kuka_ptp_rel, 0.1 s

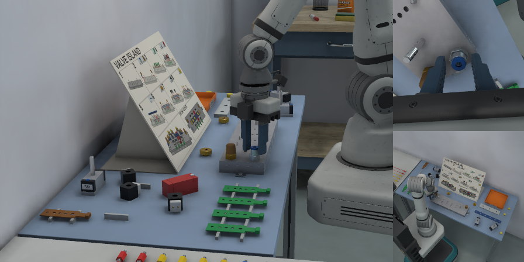R joints -34 2 144 0 34 143, 301 160 60, 0 0 -100, -95 32 0, 35. Torso joints 399. Camera -178 1516 566, 40 -86 -31, -91 -41 -2

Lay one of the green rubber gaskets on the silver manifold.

PTP_REL {A1 -2.53, A2 -1.01, A3 -1.79, A4 0.02, A5 2.64, A6 -2.94}
GRIP(39.5)
